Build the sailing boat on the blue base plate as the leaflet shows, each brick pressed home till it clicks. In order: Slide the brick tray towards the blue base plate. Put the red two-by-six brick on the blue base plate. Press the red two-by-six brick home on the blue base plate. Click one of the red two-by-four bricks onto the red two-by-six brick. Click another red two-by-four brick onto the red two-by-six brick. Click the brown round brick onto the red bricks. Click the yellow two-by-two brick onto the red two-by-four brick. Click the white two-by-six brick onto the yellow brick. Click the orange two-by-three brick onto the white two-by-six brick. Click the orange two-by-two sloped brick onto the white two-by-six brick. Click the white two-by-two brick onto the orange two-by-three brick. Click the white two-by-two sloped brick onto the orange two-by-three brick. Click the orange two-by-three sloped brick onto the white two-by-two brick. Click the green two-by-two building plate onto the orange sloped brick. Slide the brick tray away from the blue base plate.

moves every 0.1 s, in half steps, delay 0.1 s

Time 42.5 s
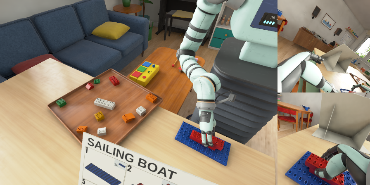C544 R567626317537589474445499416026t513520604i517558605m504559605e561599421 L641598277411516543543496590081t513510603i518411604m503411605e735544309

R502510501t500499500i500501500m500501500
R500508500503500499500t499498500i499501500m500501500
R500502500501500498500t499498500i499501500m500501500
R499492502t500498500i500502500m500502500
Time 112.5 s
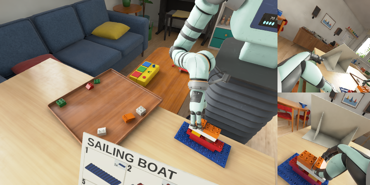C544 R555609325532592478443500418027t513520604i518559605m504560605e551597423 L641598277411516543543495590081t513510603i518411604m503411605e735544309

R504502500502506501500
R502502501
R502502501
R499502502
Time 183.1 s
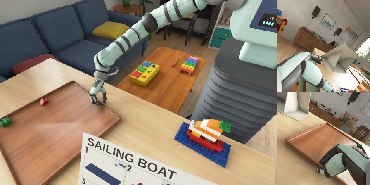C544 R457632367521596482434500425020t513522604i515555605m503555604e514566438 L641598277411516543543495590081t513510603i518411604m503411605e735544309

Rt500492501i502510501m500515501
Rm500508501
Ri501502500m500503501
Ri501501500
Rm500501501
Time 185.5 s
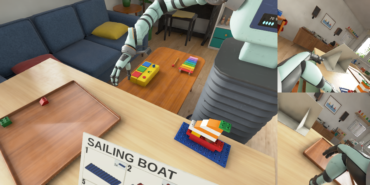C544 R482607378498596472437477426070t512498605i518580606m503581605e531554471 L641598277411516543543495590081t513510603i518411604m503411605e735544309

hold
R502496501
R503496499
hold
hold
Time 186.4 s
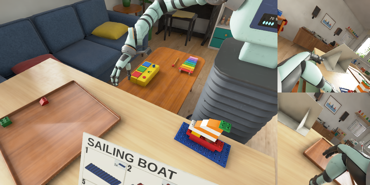C544 R483607378498596472437477426070t512498605i518580606m503581605e531554471 L641598277411516543543495590081t513510603i518411604m503411605e735544309

hold
hold
hold
hold
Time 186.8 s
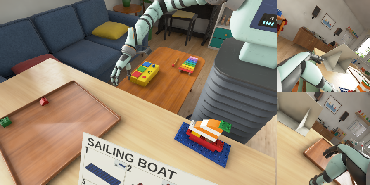C544 R483607378498596472437477426070t512498605i518580606m503581605e531554471 L641598277411516543543495590081t513510603i518411604m503411605e735544309

done
